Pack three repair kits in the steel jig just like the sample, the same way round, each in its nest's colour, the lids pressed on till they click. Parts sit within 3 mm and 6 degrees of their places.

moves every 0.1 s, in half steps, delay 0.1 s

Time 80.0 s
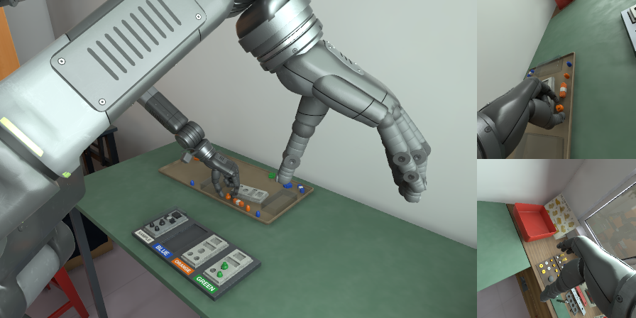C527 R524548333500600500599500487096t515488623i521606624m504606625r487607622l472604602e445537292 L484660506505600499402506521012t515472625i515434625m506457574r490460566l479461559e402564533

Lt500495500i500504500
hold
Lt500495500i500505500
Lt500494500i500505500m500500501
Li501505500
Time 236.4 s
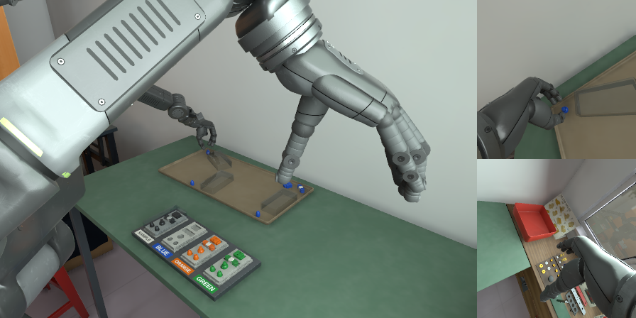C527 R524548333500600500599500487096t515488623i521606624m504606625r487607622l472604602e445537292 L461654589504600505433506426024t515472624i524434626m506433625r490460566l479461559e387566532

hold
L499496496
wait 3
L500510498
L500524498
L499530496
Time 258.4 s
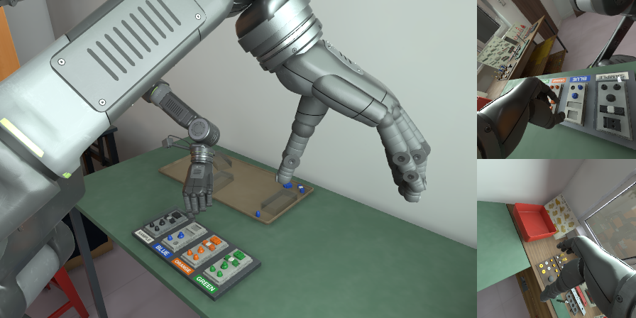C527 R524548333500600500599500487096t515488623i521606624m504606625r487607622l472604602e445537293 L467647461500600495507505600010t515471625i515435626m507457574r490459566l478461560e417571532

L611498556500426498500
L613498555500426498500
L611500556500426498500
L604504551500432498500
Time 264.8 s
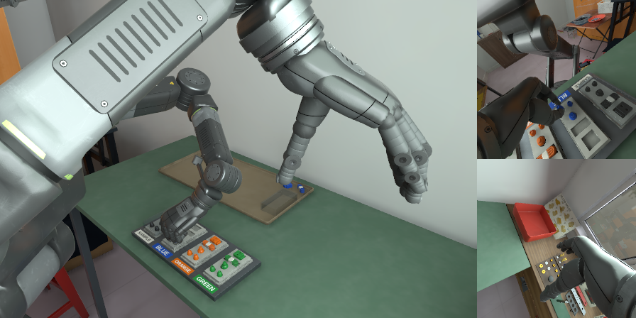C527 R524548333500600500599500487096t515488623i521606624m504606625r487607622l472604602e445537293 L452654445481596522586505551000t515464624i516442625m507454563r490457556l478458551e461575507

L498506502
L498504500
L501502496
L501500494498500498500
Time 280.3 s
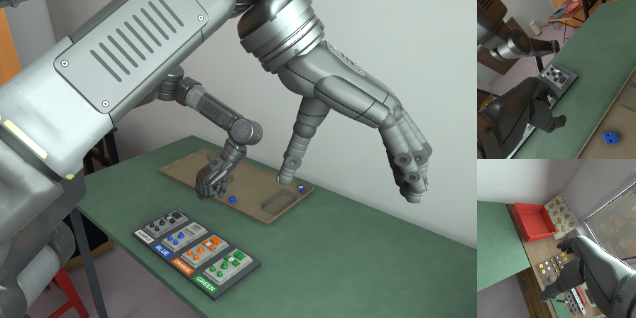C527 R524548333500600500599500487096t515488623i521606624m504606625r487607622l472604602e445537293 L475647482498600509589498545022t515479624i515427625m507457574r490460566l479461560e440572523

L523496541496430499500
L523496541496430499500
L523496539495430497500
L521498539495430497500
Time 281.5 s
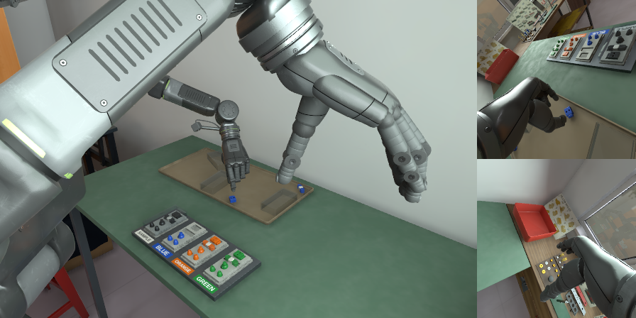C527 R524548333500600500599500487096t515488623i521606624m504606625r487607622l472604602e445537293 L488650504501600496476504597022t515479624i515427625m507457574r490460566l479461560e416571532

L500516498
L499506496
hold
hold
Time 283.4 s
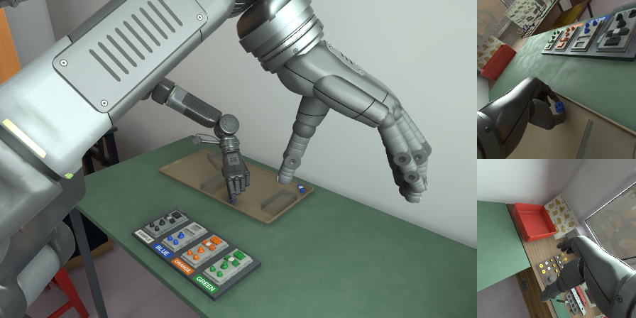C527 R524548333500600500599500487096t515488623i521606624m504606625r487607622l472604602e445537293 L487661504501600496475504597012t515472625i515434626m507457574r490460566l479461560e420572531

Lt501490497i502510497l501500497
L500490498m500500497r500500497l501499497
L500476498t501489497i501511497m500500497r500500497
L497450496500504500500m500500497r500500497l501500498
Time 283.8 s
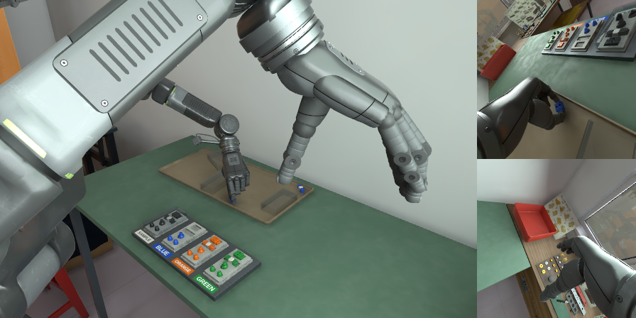C527 R524548333500600500599500487096t515488623i521606624m504606625r487607622l472604602e445537293 L487661504501600496475504597011t515472624i516434625m507457571r490460563l479461557e420572531

L494424491500514502500m500500497r500500497l500500498
L488422480502532502500
L482448467503554504500m500500497r500499497l500500498
L477478459503568506500
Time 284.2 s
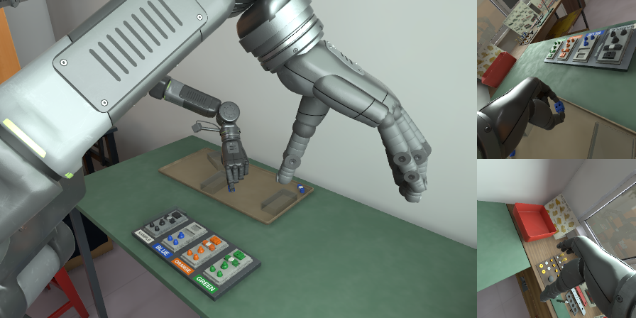C527 R524548333500600500599500487096t515488623i521606624m504606625r487607622l472604602e445537293 L487649502500600496485504599011t515471624i515434625m507457568r490460560l479460554e416571532

L476492457505574505500m500500497r500499498l500499498e557504488
L476496457505574505500e556500484
L474496456505574505500e558500482
L472498456505574505500m500499499r500499499l500499499e555502480
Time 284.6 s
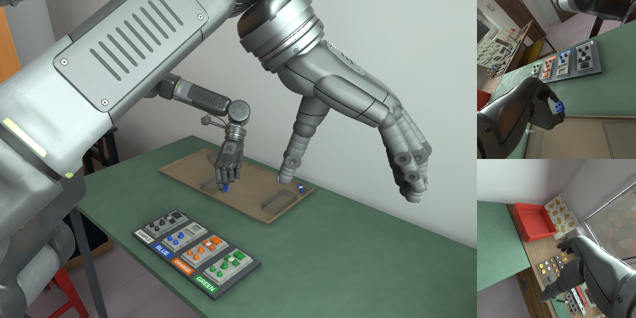C527 R524548333500600499599500487096t515488623i521606624m504606625r487607622l472604602e445537292 L482646494497600500533501594011t515471624i515434625m507457564r490459557l478459552e425571529

L472498456507574503500e550500481
L474498456506574501500
L474498456506572501500m500499499r500499499
L472498456506572501500
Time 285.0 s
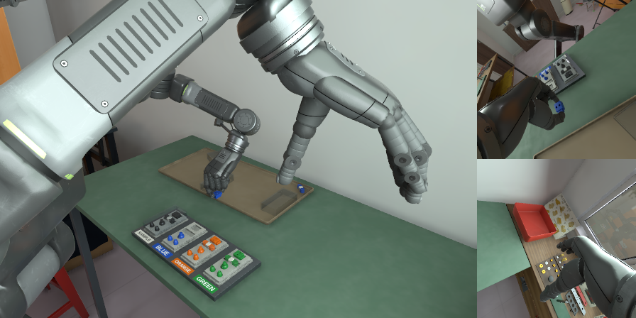C527 R524548333500600500599500487096t515488623i521606624m504606625r487607622l472604602e445537293 L477646486496600506576499565011t515471624i515434625m507456563r490458556l478458551e435571526

L472498456506572499500
L472498458506574499500
L472498456506574497500e542496474
L472498458506572497500e545492470
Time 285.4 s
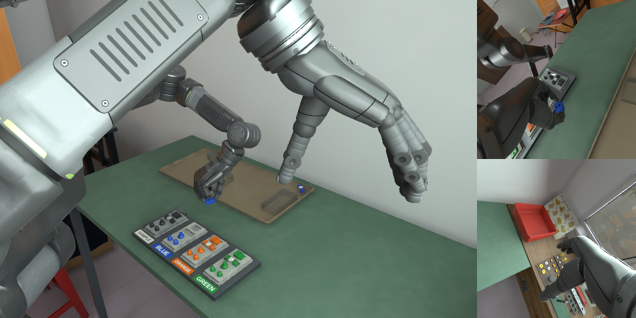C527 R524548333500600500599500487096t515488623i521606624m504606625r487607622l472604602e445537293 L472646478501599511598497520012t515471624i515434625m507455562r490457556l478458551e444572521

L472496458506572497500e544496470
L470498458504572497500e541504468
L470498458503572495500e541504467
L473504462503568495500
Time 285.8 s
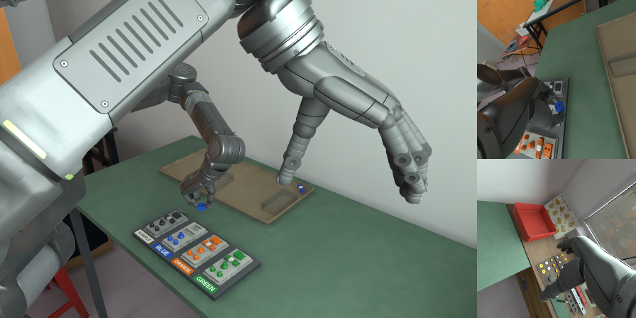C527 R524548333500600500599500487096t515488623i521606624m504606625r487607622l472604602e445537293 L468646470509599512597495475012t515471624i515434625m507455562r490457556l478458551e453571515

L476512468501560496500
L481524475502544498500
L490534488500524498500t500489498i502512497
L495532495500510500500
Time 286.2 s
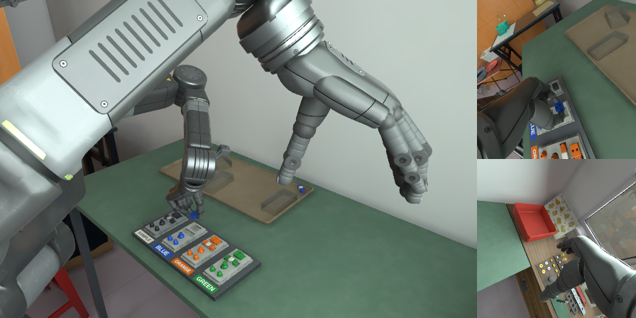C527 R524548333500600500599500487096t515488623i521606624m504606625r487607622l472604602e445537293 L463649463517598508574493433012t515471624i515434625m507455562r490457556l478458551e460573509

L498522498
L498512500
L498504500
hold
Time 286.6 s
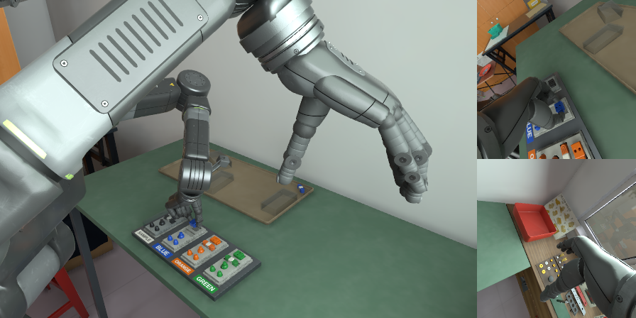C527 R524548333500600500599500487096t515488623i521606624m504606625r487607622l472604602e445537293 L462654462517598507571493430012t515472625i515435625m507455562r490457556l478458551e461576507

hold
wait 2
L500502500
L502506500
L500508498500498500500
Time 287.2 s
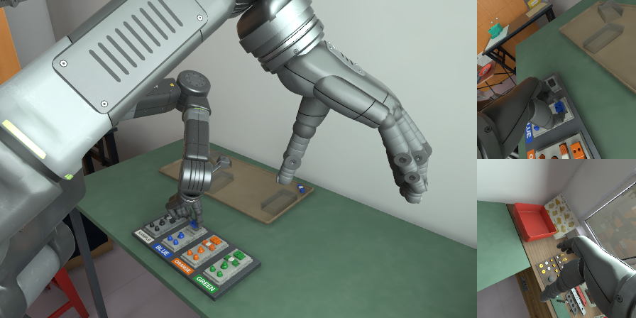C527 R524548333500600500599500487096t515488623i521606624m504606625r487607622l472604602e445537293 L463655462517598507571493430012t515472625i515435625m507455562r490457556l478458551e461576507

hold
L494502499
L492500501500500502500
L496502503496500515500
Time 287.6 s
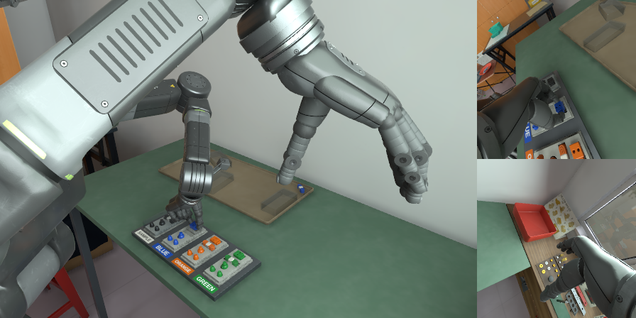C527 R524548333500600500599500487096t515488623i521606624m504606625r487607622l472604602e445537293 L462656462517598507572493431012t515472625i515435625m507455562r490457556l478458551e461577507

L504504501495500529500
L508504501494500534500
L508502501495500527500
hold
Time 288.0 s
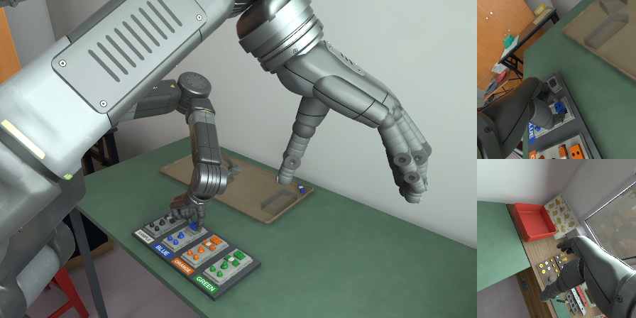C527 R524548333500600500599500487096t515488623i521606624m504606625r487607622l472604602e445537293 L463656462499600504572503431012t514472625i515435625m507455562r490457556l478458551e462577506

L500502500500500500500
hold
Lt502488497i501510497
hold
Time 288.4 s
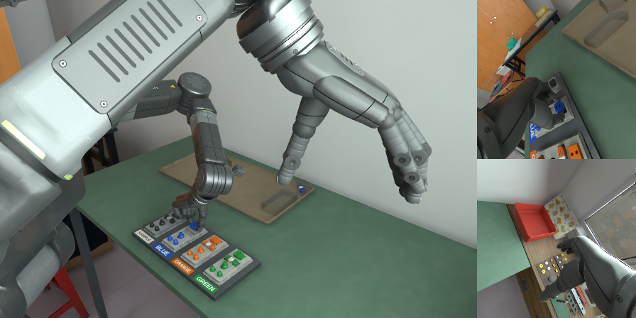C527 R524548333500600500599500487096t515488623i521606624m504606625r487607622l472604602e445537293 L463656462497600503572505431012t514472625i515435625m507455562r490457556l478458551e462578506

hold
L498492500501500496500
L496484501502500489500
L492484499504502479500
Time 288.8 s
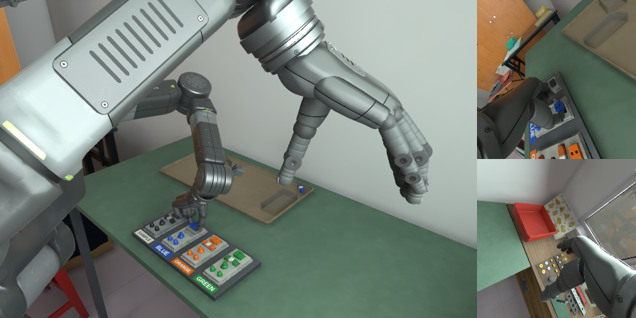C527 R524548333500600500599500487096t515488623i521606624m504606625r487607622l472604602e445537293 L463656462498600504572504431012t515471624i515434625m507455562r490457556l478458551e462577506

L489490498505502469500e498488502
L491494495505500471500e500492502
L495496497503500481500
L496498499501500492500
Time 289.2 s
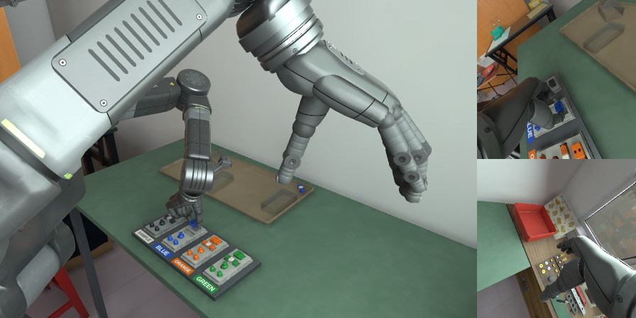C527 R524548333500600500599500487096t515488623i521606624m504606625r487607622l472604602e445537293 L462654462516598507571493430012t515471624i515434625m507455562r490457556l478458551e461576507

hold
hold
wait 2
L502500500502502500500
L504502499
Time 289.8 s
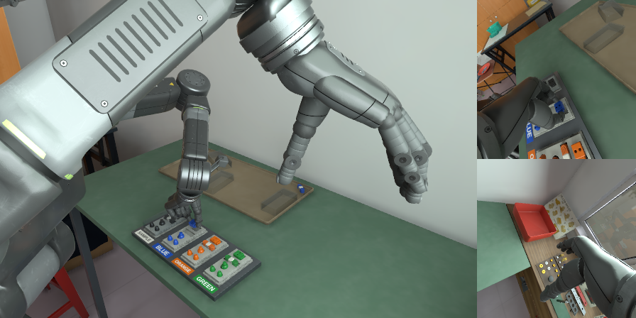C527 R524548333500600500599500487096t515488623i521606624m504606625r487607622l472604602e445537293 L462654462518598507571492430012t515471624i515434625m507455562r490457556l478458551e461576507

L502504500
L500504500
L498504498
L498504498
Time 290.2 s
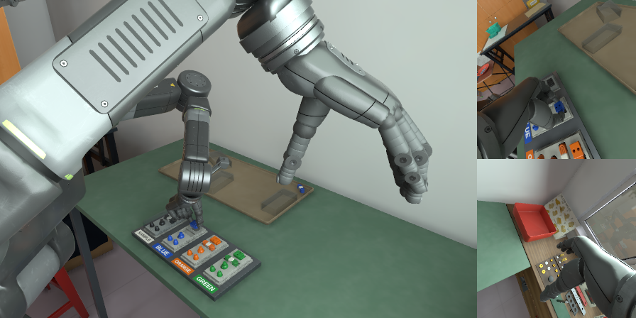C527 R524548333500600500599500487096t515488623i521606624m504606625r487607622l472604602e445537293 L463655462518598507570492429012t515471624i515434625m507455562r490457556l478458551e461576507

L494504499
L492502501501500504500
L496500503497500517500
L504502501495500529500
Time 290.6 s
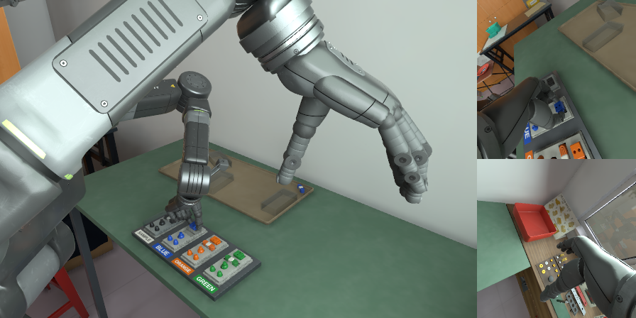C527 R524548333500600500599500487096t515488623i521606624m504606625r487607622l472604602e445537293 L462656462518598508570493429012t515471624i515434625m507455562r490457556l478458551e462577506

L508502501493500532500
L506502501495500527500
L504500501
L500500500500500502500
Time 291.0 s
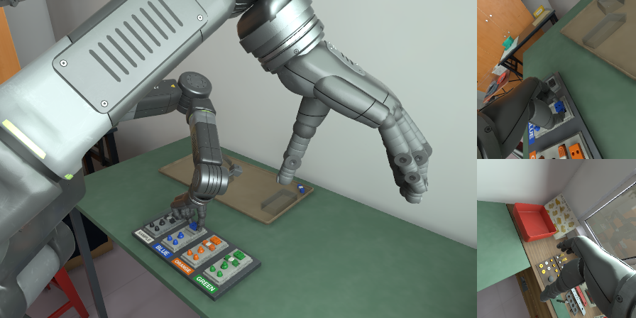C527 R524548333500600500599500487096t515488623i521606624m504606625r487607622l472604602e445537293 L463657462498600504571504429011t515471624i515434625m507455562r490457556l478458551e462577506

hold
hold
hold
L500492500498500500500
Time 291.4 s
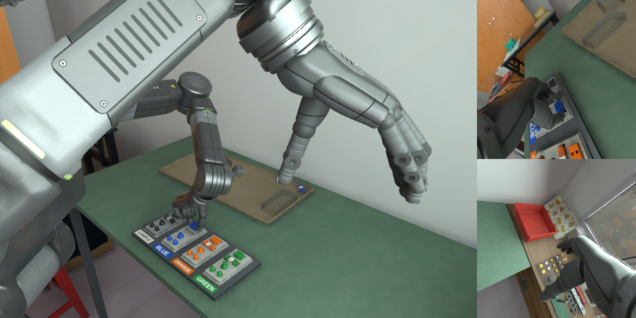C527 R524548333500600500599500487096t515488623i521606624m504606625r487607622l472604602e445537293 L463657462497600503571505429011t515471624i515434625m507455562r490457556l478458551e462577506

L498484502492500499500
L497482505480500501500
L497488507470498503500
L497494507474498504500
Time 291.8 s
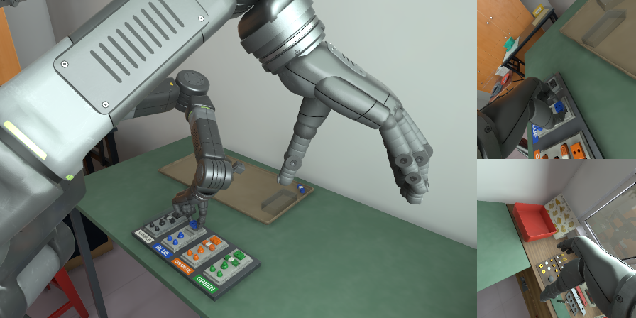C527 R524548333500600500599500487096t515488623i521606624m504606625r487607622l472604602e445537293 L463655462497600497571500429012t515471624i515434625m507455562r490457556l478458551e459576509

L497498505482500503500
L498500500490500502500
hold
hold
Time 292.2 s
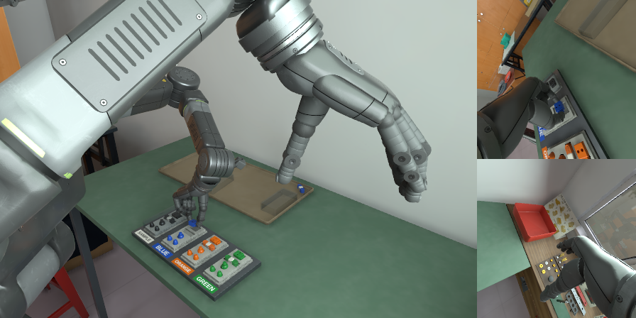C527 R524548333500600500599500487096t515488623i521606624m504606625r487607622l472604602e445537293 L463654463494598483571492430012t515471624i515434625m507455562r490457556l478458551e453575515

hold
hold
L502500498498500500500
L504502497498502502500
L504504499498502502500
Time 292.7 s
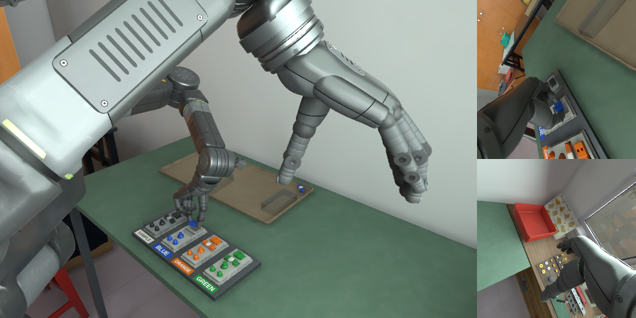C527 R524548333500600500599500487096t515488623i521606624m504606625r487607622l472604602e445537293 L463654463494598482571492431012t515471624i515434625m507455562r490457556l478458551e453575515

L500504500
L498504498
L498504500
L499502504
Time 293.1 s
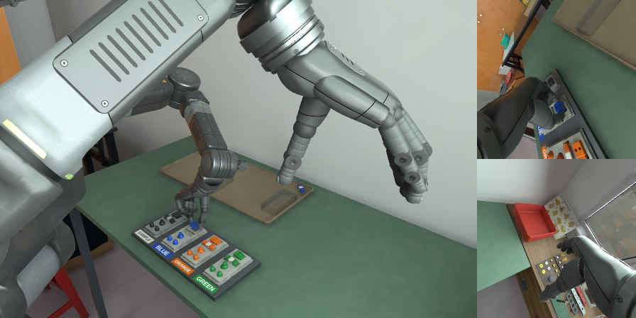C527 R524548333500600500599500487096t515488623i521606624m504606625r487607622l472604602e445537293 L463655463493598481571492430012t515471624i515434625m507455562r490457556l478458551e453576514

L497500507502500500500
L496502501516500497500
L495502493532500495500e546502460
L496502489533500494500
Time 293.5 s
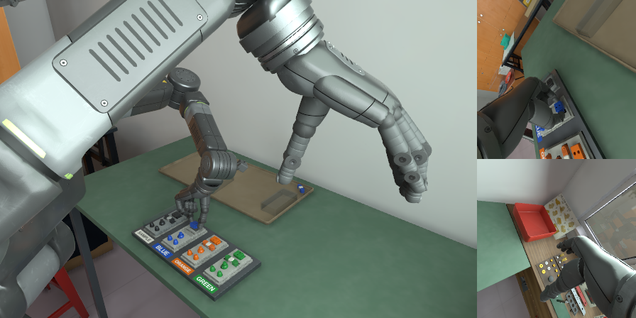C527 R524548333500600500599500487096t515488623i521606624m504606625r487607622l472604602e445537293 L463656464494599485571494430012t515471624i515434625m507455562r490457556l478458551e454576514

L498500490528500495500
hold
L498500498502500500500
L498500500
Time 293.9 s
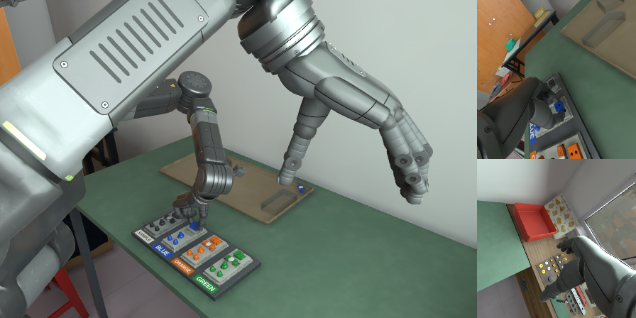C527 R524548332500600500599500487096t515488623i521606624m504606625r487607622l472604602e445537293 L463657462497600504571505430011t515470624i515434625m507455562r490457556l478458551e462577506

hold
hold
L498492498499500496500
L496484499501500492500
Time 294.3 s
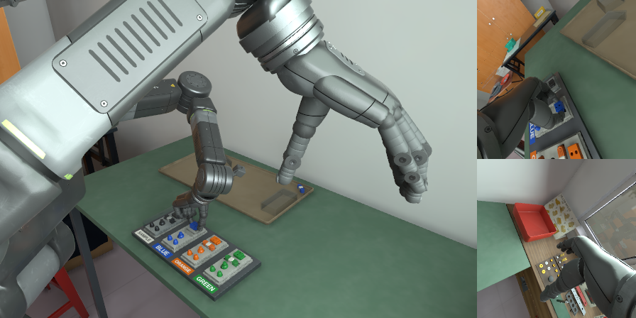C527 R524548333500600500599500487096t515488623i521606624m504606625r487607622l472604602e445537293 L463657462497600503571504430011t515471624i515434625m507455562r490457556l478458551e462577506

L492482499502498479500
L488490500507498470500
L487496498505498473500
L491498497503500481500
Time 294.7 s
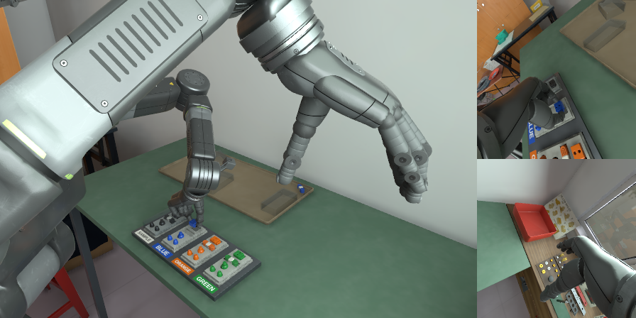C527 R524548333500600500599500487096t515488623i521606624m504606625r487607622l472604602e445537293 L462654462512599505571495430011t515471624i515434625m507455562r490457556l478458551e461576508

hold
L498498500
hold
hold
hold
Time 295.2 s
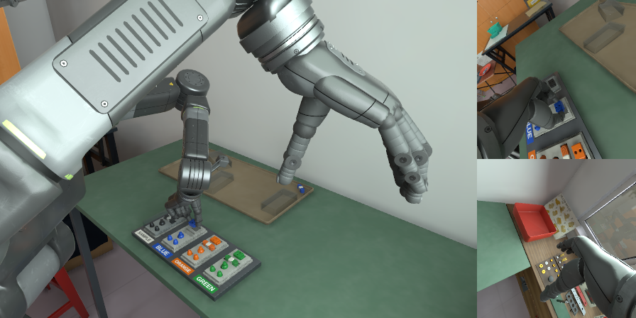C527 R524548333500600500599500487096t515488623i521606624m504606625r487607622l472604602e445537293 L462654462517598506571492430011t515471624i515434625m507455562r490457556l478458551e460576508

L502500500502502500500t500489497
L504502499502506500500
L502504500
L500504498
L500504498
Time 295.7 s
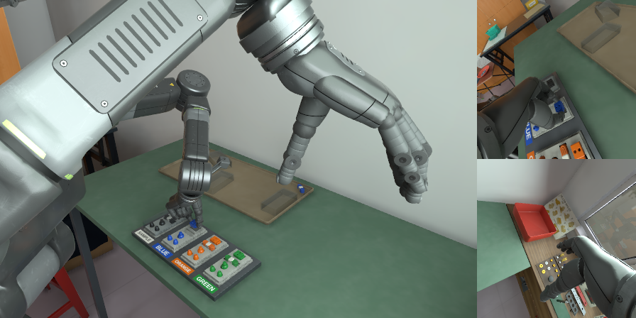C527 R524548333500600500599500487096t515488623i521606624m504606625r487607622l472604602e445537293 L463655462517598506569492428011t514471624i515434625m507455562r490457556l478458551e461576507

L498504498
L494502501
L492500501500500502500
L496500501497500517500
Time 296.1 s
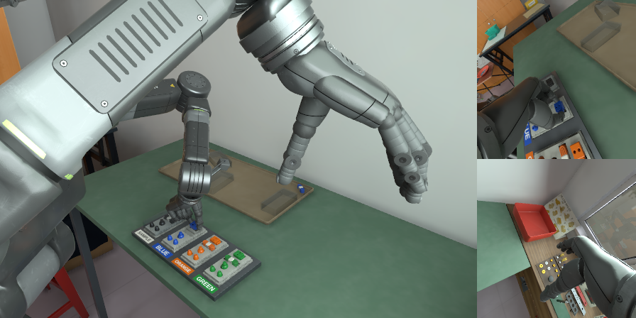C527 R524548333500600500599500487096t515488623i521606624m504606625r487607622l472604602e445537293 L463656462517598506569492428011t514471624i515434625m507455562r490457556l478458551e461577507

L504502501495500531500
L509504503494500534500
L506502501494500525500
hold
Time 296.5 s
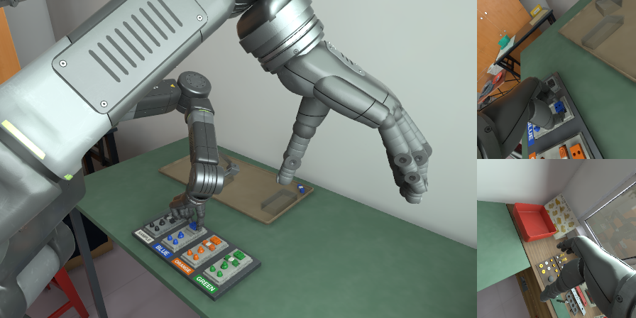C527 R524548333500600500599500487096t515488623i521606624m504606625r487607622l472604602e445537293 L463657462501600504570502428012t515471624i515434625m507455562r490457556l478458551e461577507

L500500500500500502500
hold
hold
hold
L498492500498500498500
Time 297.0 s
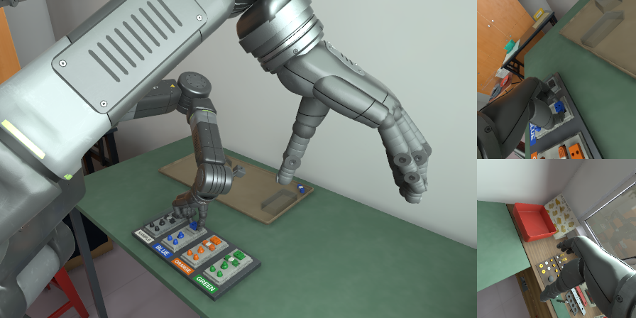C527 R524548333500600500599500487096t515488623i521606624m504606625r487607622l472604602e445537293 L463657462496600502570505428011t514471624i515434625m507455562r490457556l478458551e462577506

L498484502492500499500
L499482504482498501500
L497488507472496505500
L497494507474496504500
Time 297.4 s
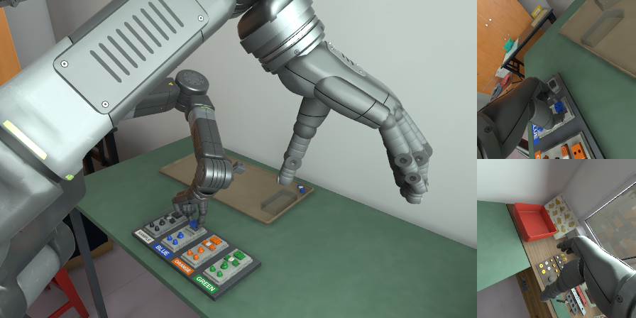C527 R524548333500600500599500487096t515488623i521606624m504606625r487607622l472604602e445537293 L463655463496600497570500428011t514471624i515434625m507455562r490457556l478458551e459576509

L499498504482498501500
hold
hold
L498498498500500500500
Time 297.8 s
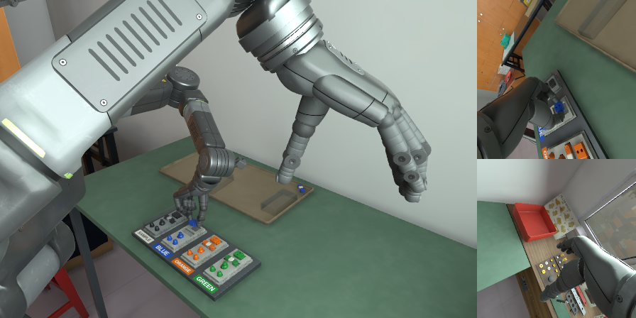C527 R524548333500600500599500487096t515488623i521606624m504606625r487607622l472604602e445537293 L463654463494598483571492430011t514471624i515434625m507455562r490457556l478458551e453575515

hold
hold
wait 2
L502500498
L502502498498498502500
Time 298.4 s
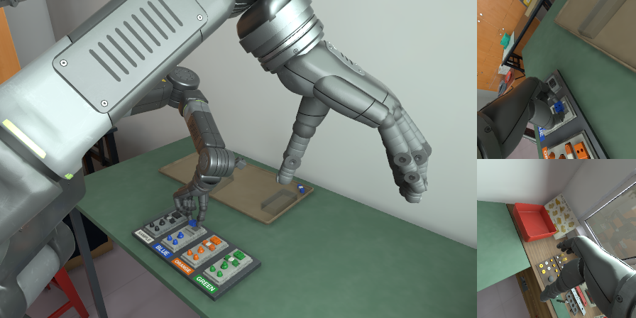C527 R524548333500600500599500487096t515488623i521606624m504606625r487607622l472604602e445537293 L463654463494598483571492430011t514471624i515434625m507455562r490457556l478458551e453575515

L502504498e505498495
L500504500e504496497
L500504500
L498504500
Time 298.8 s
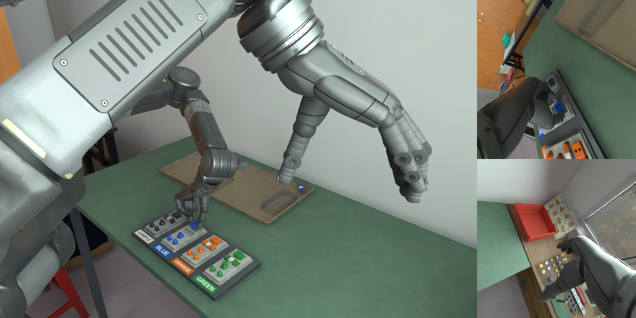C527 R524548333500600500599500487096t515488623i521606624m504606625r487607622l472604602e445537293 L463655463493598482572492431011t514471624i515434625m507455562r490457556l478458551e453575514

L496502503
L497500507504500499500
L496500501516500497500
L497502492530500495500
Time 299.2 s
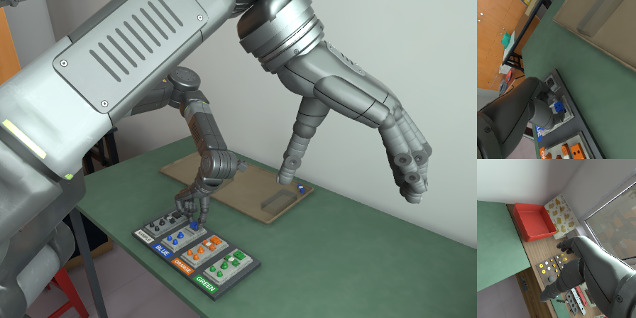C527 R524548333500600500599500487096t515488623i521606624m504606625r487607622l472604602e445537293 L463656464493598483572493431012t514471624i515434625m507455562r490457556l478458551e453575514

L496502490533500494500
L497502492528500495500
hold
L498500498
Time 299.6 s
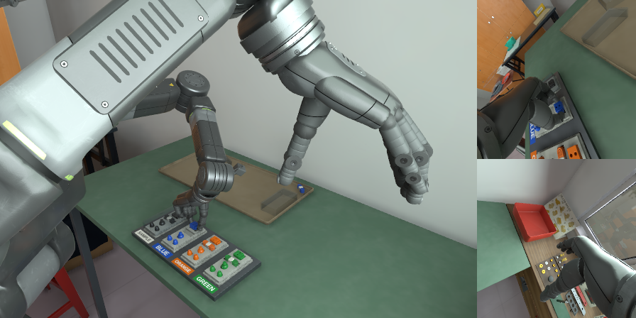C527 R524548332500600500599500487096t515488623i521606624m504606625r487607622l472604602e445537293 L463657463497600502572504430012t514471624i515434625m507455562r490457556l478458551e461577507

L498500500498500500500
hold
hold
L496492499499500496500
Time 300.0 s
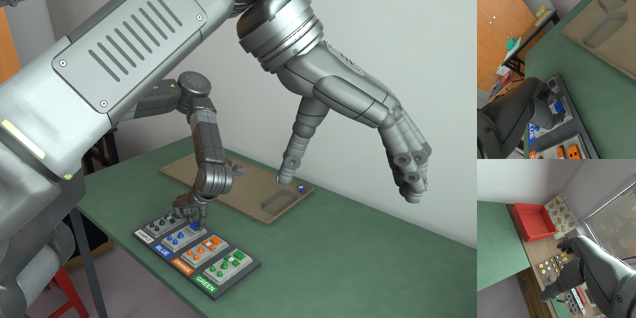C527 R524548333500600500599500487096t515488623i521606624m504606625r487607622l472604602e445537292 L463657463497600503572504430012t514471624i515434625m507455562r490457556l478458551e462577506

L496484499501500492500
L491482497502500479500
L491488495505502471500
L489494496505502473500
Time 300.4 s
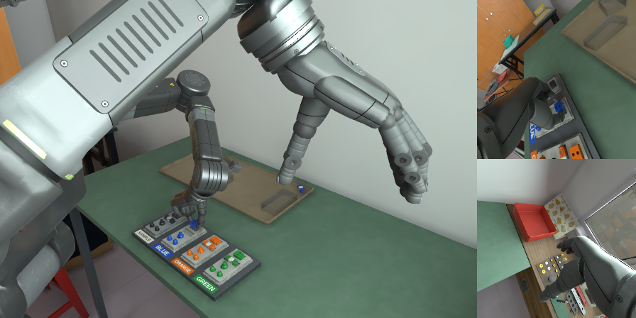C527 R524548333500600500599500487096t515488623i521606624m504606625r487607622l472604602e445537293 L463655463504600504572500430012t514471624i515434625m507455562r490457556l478458551e461576508

L493498497503500481500
hold
hold
hold
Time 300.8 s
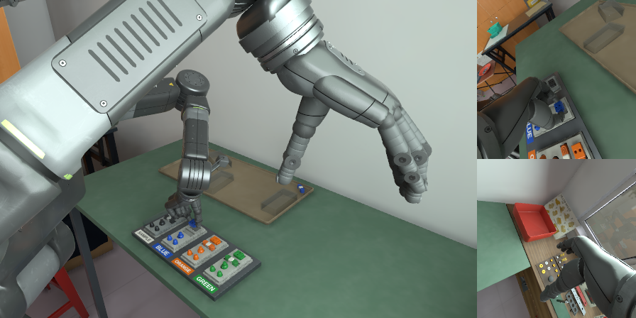C527 R524548333500600500599500487096t515488623i521606624m504606625r487607622l472604602e445537293 L462654462518598506571492430012t514471624i515434625m507455562r490457556l478458551e460576508

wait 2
L500498500502500498500
L504498499
L502502498
L500506498
